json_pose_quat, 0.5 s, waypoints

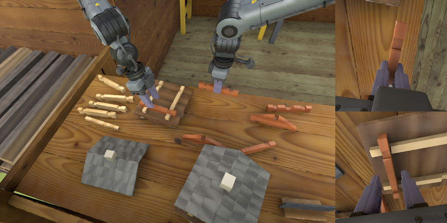R 517 -74 99, 0 29 -96, -100 1 0, 36. L 356 137 75, 0 0 -100, -100 3 0, 13. Camera 883 196 621, -52 -30 -80, -39 92 -9
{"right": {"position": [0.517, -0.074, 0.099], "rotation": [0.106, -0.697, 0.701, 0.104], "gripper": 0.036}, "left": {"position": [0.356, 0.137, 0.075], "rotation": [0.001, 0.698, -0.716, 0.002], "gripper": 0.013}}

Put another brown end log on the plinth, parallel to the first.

{"right": {"position": [0.506, -0.201, 0.097], "rotation": [0.035, -0.756, 0.652, 0.041]}, "left": {"position": [0.380, 0.023, 0.116], "rotation": [0.001, 0.701, -0.713, 0.000], "gripper": 0.000}}
